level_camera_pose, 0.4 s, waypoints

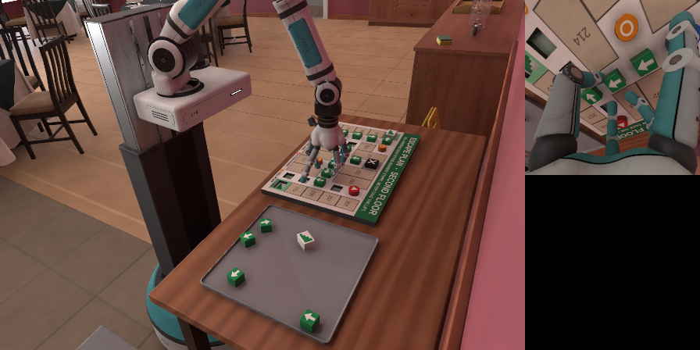R 149 635 976, 0 100 0, 85 0 -52, 44, tips 0 -30 146, 103 -33 138, 18 24 146, -18 24 146, -101 -33 138. Base. Camera 689, -5 55 83, 100 9 0
R537659494500600500585500448044t500500500i500500500m500500500r500500500l500500500 B500500500

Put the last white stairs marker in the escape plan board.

R525656458500600499600500491044t500500501i508497493m501500500l489497492
